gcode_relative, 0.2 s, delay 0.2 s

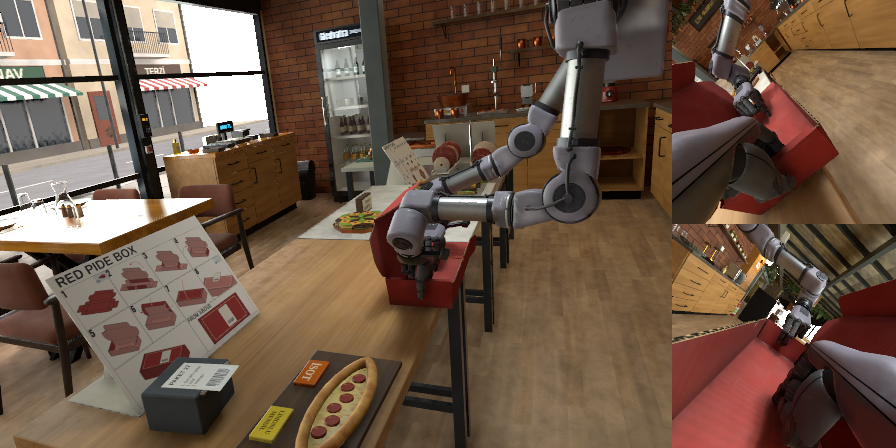R 429 8 813, -4 46 -89, -6 89 46, 0, tips 21 44 80, 20 46 124, 5 43 74, -11 40 66, -27 37 60. L 380 229 839, 10 -2 -99, -15 99 -3, 14, tips 15 -40 125, 22 -69 124, 5 -69 124, -12 -40 47, -28 -40 51. Base. Camera -37 1245 1339, 51 -81 -27, -86 -50 -11

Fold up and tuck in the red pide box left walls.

T2 G91 G1 X-0.1 Y-0.4 Z0.1 A-0.4 B0.1 C0.0 S44.4
T2 M100 (thumb) 0.0 9.4 0.4
T2 M100 (index) 0.4 -6.1 0.9
T2 M100 (middle) 0.0 -2.0 0.8
T2 M100 (ring) 0.1 0.0 8.5
T2 M100 (little) 0.2 1.9 2.9
